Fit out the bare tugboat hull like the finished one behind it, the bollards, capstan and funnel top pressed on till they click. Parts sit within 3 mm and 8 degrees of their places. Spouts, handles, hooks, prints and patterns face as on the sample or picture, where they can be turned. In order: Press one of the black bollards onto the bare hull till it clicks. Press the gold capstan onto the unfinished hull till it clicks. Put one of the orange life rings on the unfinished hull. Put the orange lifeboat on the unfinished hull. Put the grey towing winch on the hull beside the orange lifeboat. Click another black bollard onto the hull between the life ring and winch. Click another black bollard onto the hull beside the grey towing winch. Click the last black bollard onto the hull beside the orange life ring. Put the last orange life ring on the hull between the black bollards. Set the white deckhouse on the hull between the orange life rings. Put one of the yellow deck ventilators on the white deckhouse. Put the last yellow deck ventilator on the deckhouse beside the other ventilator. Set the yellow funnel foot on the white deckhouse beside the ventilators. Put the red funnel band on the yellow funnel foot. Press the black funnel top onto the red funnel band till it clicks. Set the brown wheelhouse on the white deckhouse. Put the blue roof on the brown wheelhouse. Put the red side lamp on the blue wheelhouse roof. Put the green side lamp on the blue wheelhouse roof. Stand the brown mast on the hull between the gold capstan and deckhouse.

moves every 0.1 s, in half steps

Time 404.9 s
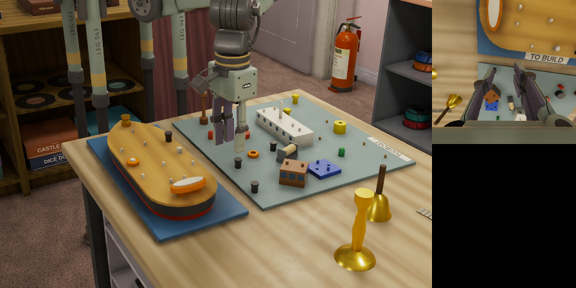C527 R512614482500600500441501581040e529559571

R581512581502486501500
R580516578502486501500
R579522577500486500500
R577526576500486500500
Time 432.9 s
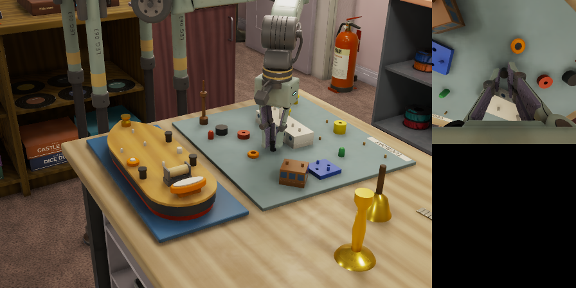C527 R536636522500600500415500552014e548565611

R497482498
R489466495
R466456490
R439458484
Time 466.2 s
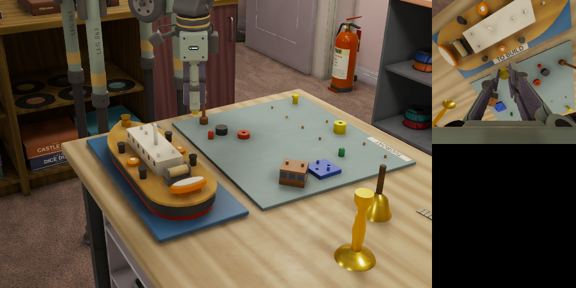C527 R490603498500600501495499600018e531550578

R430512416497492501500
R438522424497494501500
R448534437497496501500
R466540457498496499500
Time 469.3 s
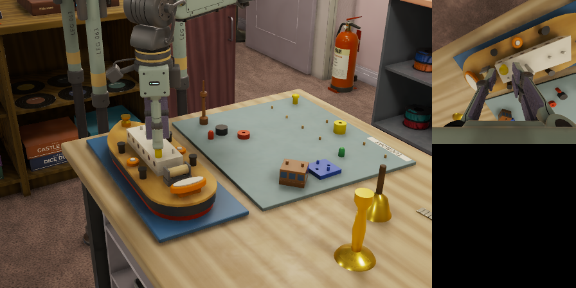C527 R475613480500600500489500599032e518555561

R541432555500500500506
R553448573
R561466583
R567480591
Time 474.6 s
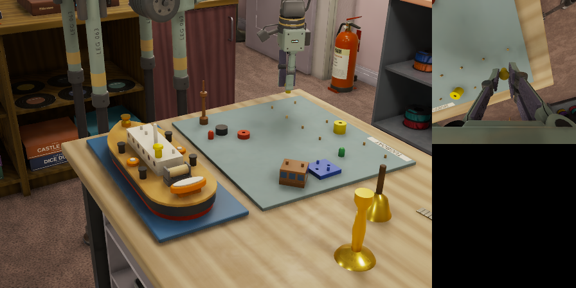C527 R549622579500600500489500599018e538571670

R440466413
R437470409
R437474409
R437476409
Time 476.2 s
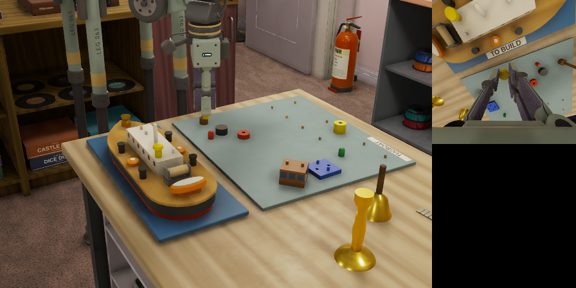C527 R496608504500600501489499599018e537554586

R436500408
R437504409
R451510425
R462516442
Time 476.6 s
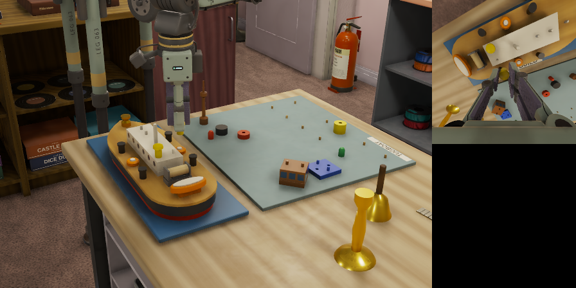C527 R484609487500600501489499599018e525555568

R477522466
R493524486
R501518498
R502508501
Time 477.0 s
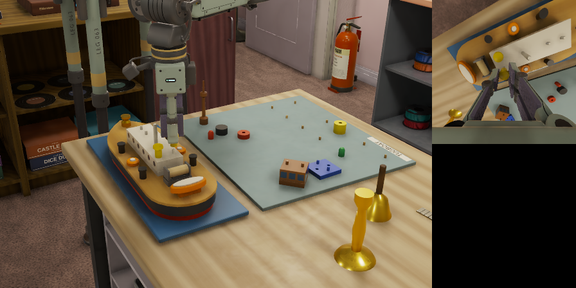C527 R482612484500600500489500599018e522558564

R500502500
hold
hold
R500504500
R497508501
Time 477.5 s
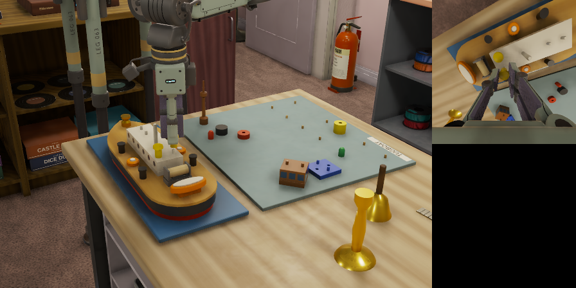C527 R482613484500600500489500599018e522558564

R497510501
R498510499
R500510500
R500510500
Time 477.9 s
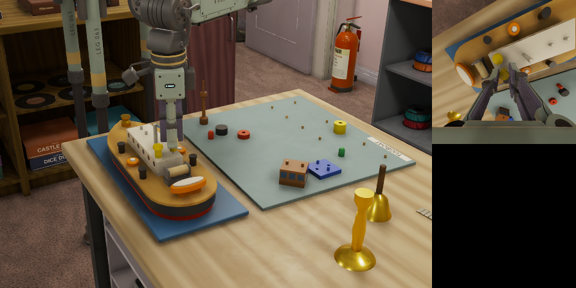C527 R482615484500600500489500599018e523559564

R500510500
R500510500
hold
hold
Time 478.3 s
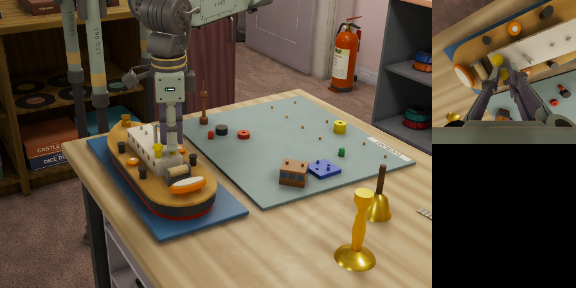C527 R481617484500600500489500599018e523560564

R500502500500500500514
hold
hold
hold
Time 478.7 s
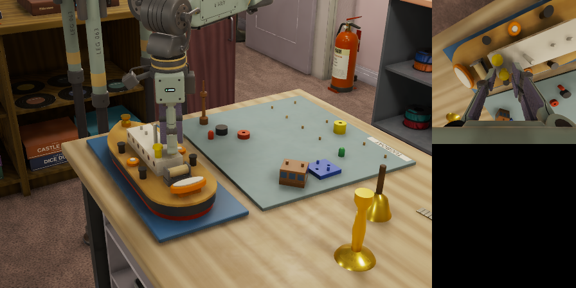C527 R481617484500600500489500599032e523560564

R500496500
R500478500
R503460502
R513456509
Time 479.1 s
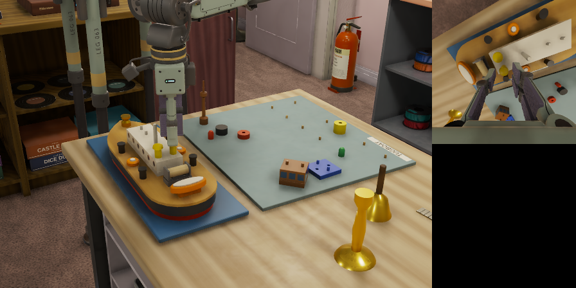C527 R482612484500600500489500599032e522558564

R528470519
R554482535
R575490549500500500515
R591496559
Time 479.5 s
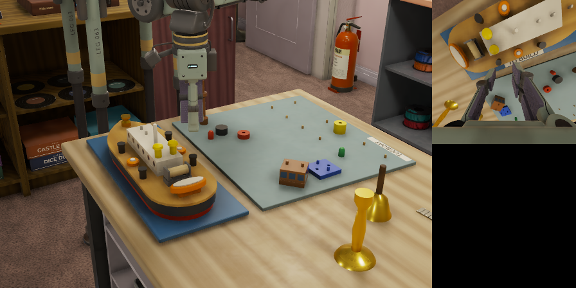C527 R494608492500600500489501599034e529555572

R596504562
R597508563
R596510562
R596512562
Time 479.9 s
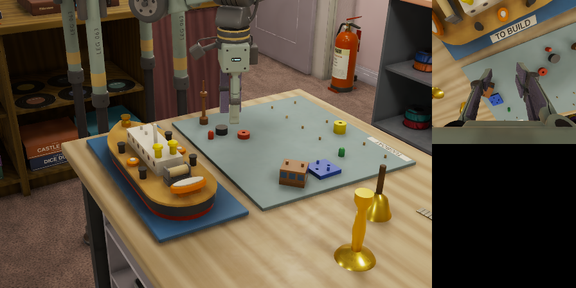C527 R514610505500600499489501599047e539556589

R596514562
R594516561
R594516561
R594518564
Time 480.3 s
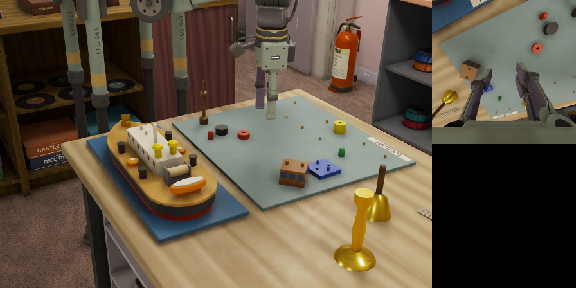C527 R534613517500600499489501599047e545559605

R594518564
R594520561
R596522562
R596524562
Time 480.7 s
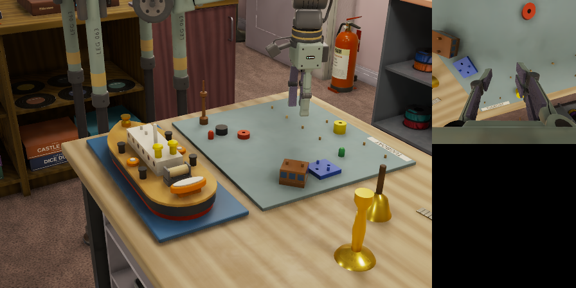C527 R553617530500600500489500599047e548562619

R594526561
R594530561
R591532559
R579536551
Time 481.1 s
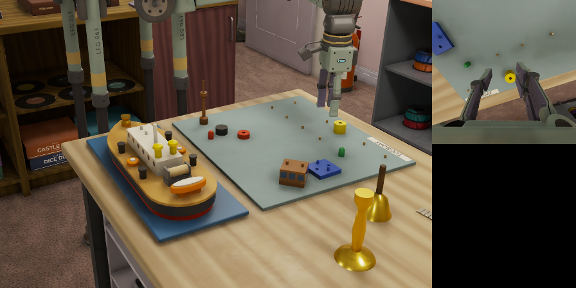C527 R572623542500600500489500599047e549566629

R560536539
R537534524
R515530510
R502518501
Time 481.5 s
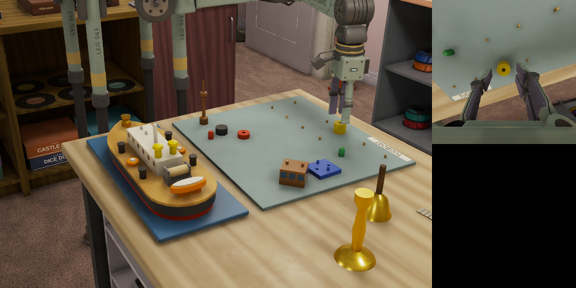C527 R579630547500600500489500599047e550570632

R500506500
hold
R500500500
R498502499
R498512499
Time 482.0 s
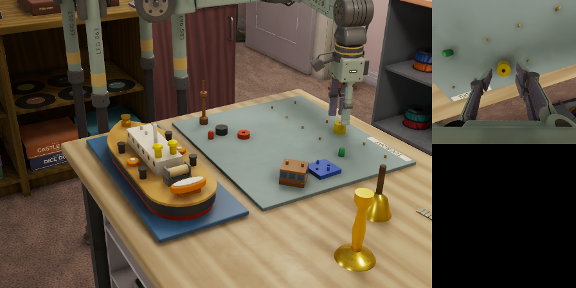C527 R579631547500600500489500599047e550571632

R498524499
R500528500
R500522500
R500512500
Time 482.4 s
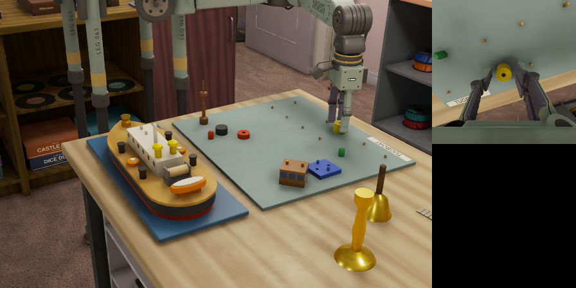C527 R579636547500600500489500599047e550573632

hold
hold
R500500500500500500472
hold
hold
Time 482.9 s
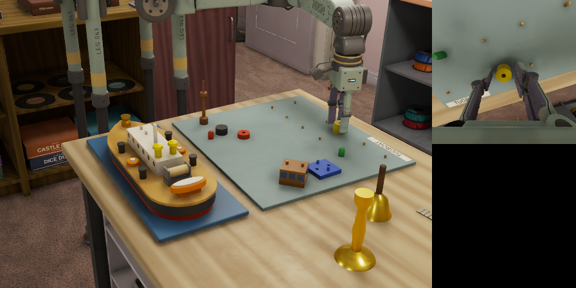C527 R579636547500600500489500599042e550573632

hold
hold
hold
hold
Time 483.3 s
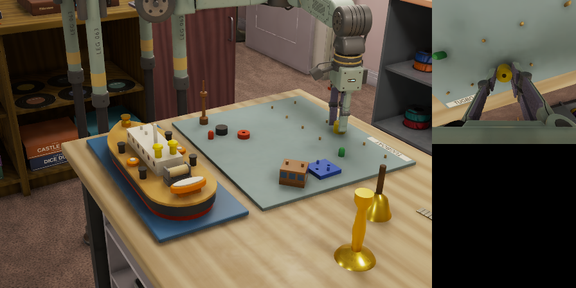C527 R579636547500600500489500599028e550573632

hold
R500496500
R497478498
R490456493
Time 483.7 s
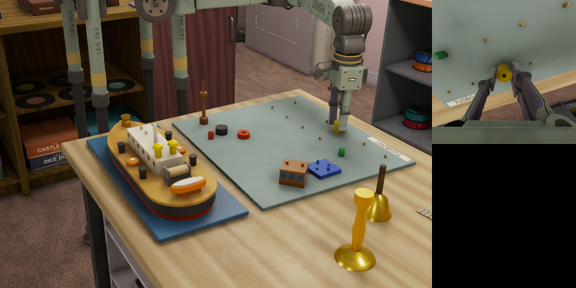C527 R578634547500600500489500599028e550572632

R466442483
R442440472
R422444459
R411450454
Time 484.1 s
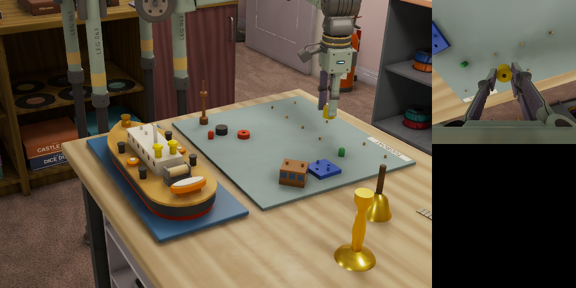C527 R568623541501600500489500599028e549566630

R405456452
R405462452
R404464449
R404466449
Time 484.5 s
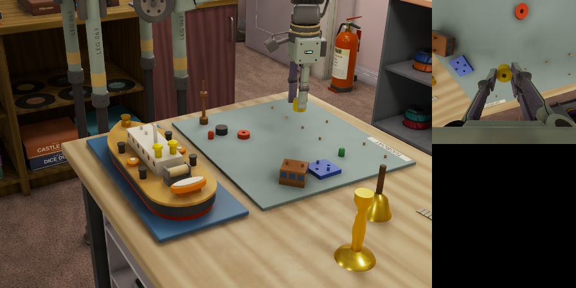C527 R548614531501600500489500599028e548560621

R403468451
R403472451
R402474448
R399474446
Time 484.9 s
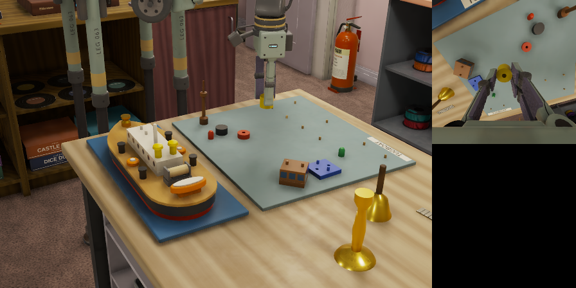C527 R528608521501600500489500599028e545556609

R398474448
R400476449
R400480449
R401482447
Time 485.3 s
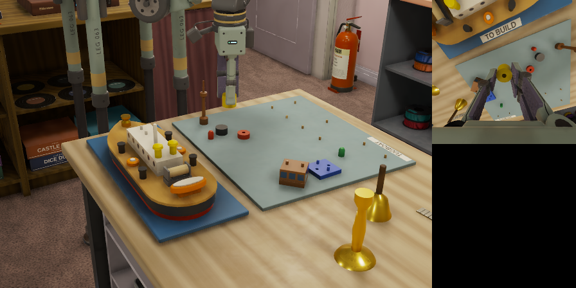C527 R507603511501600500489500599028e540551594

R398482448
R398484448
R398488448
R403494451
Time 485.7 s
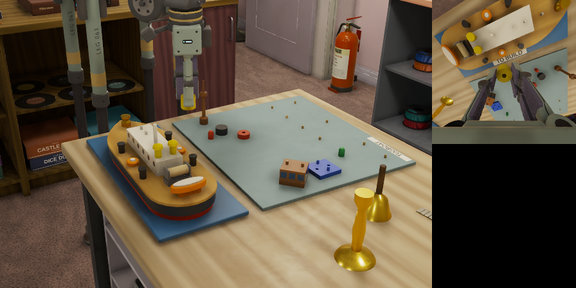C527 R486600500500600500489500599028e530549578

R419504459
R437510469
R463520480
R485524490
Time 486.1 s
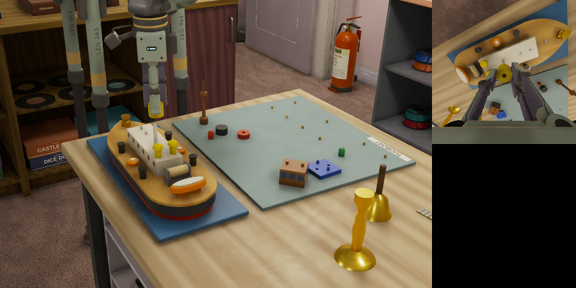C527 R473602493501600500489500599028e522549568

R497518498
hold
hold
hold
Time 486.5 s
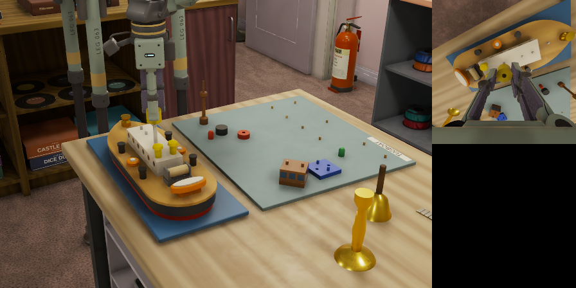C527 R472604493500600500489500599028e523550568

R500502500
R500506500
R500510500
R500512500
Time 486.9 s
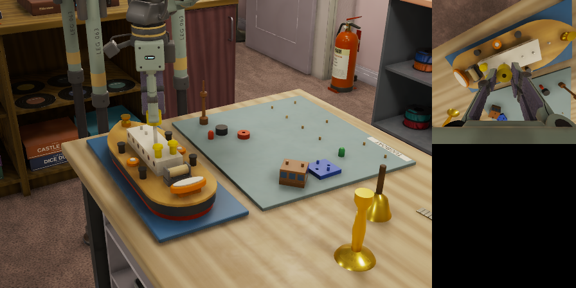C527 R472605493500600500489500599028e523551568

R500512500
R500512500
R500512500
R500512500
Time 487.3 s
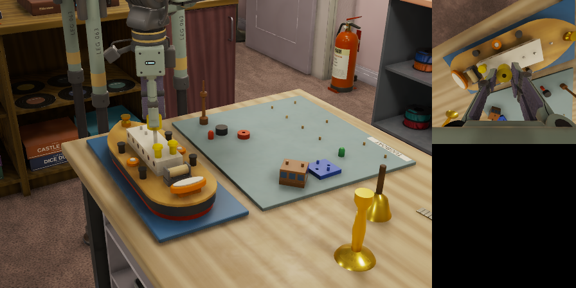C527 R472608493500600500489500599028e523552567

R500512500
R500512500
R500512500
R500512500
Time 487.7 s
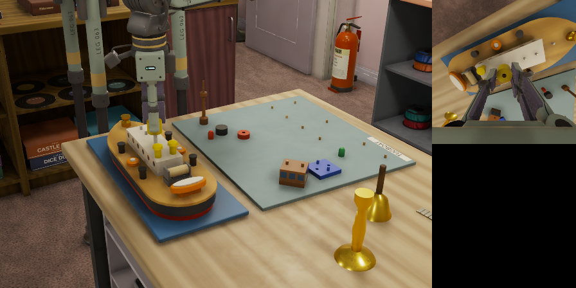C527 R472610493500600500489500599028e523553567

R500512500
R500512500
R500510500
R500512500
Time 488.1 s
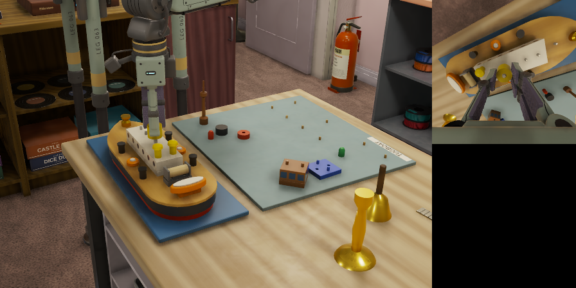C527 R472612493500600500489500599028e524554567

R500512500
R500512500
R500512500
R500512500
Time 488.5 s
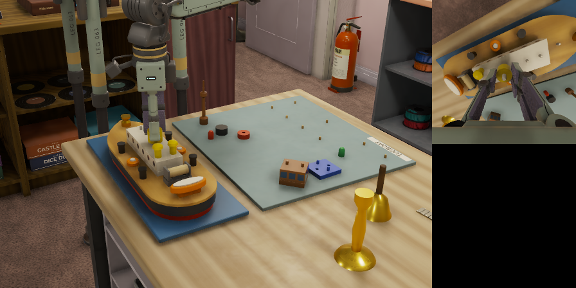C527 R472615493500600500489500599028e524555567

R500512500
R500512500
R500508500
R500504500
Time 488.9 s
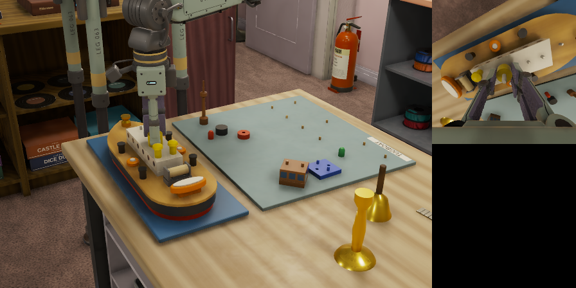C527 R472617493500600500489500599028e524556567

hold
hold
R500502500500500500513
hold
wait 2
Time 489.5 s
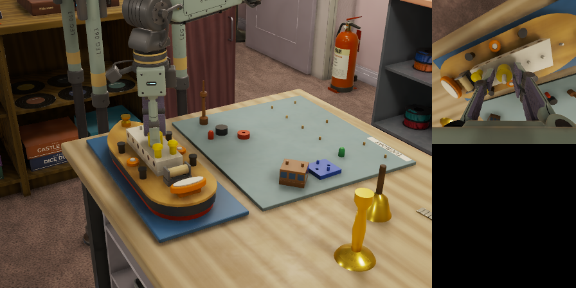C527 R472618493500600500489500599041e524556567

hold
hold
R500486500
R500464500
R507446507
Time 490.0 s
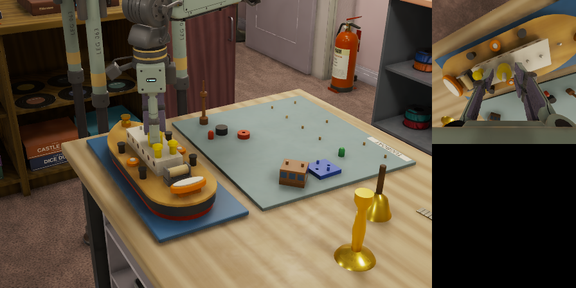C527 R472614493500600500489500599041e524555567

R519444519
R540456538500500500506
R561474561
R575494575
